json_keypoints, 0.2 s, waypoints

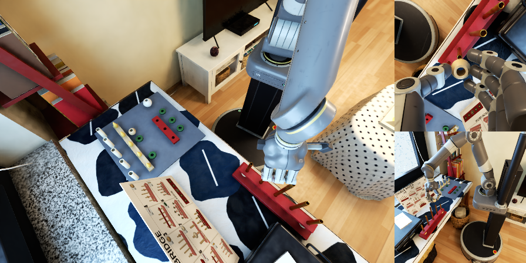R 512 179 276, -6 14 -99, 92 40 0, 30, tips 0 -27 176, 30 19 177, 0 27 179, -30 19 177. Base. Camera 792 99 831, -39 -30 -87, -55 83 -4
{"arm": {"points": [518.8, 162.0, 394.1, 488.9, 168.8, 275.5, 534.5, 188.6, 275.6], "thumb": [0.0, -26.5, 175.5], "index": [30.3, 19.2, 177.0], "middle": [0.0, 26.5, 178.9], "ring": [-30.3, 18.6, 177.4]}, "base": [0.0, 0.0, 0.000]}

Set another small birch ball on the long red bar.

{"arm": {"points": [516.6, 164.6, 380.8, 493.5, 175.0, 262.2, 525.5, 188.7, 262.3], "thumb": [0.0, -21.2, 174.1], "index": [30.3, 19.3, 177.0], "middle": [0.0, 18.6, 177.0], "ring": [-30.3, 18.8, 177.4]}, "base": [0.1, 0.0, 0.000]}
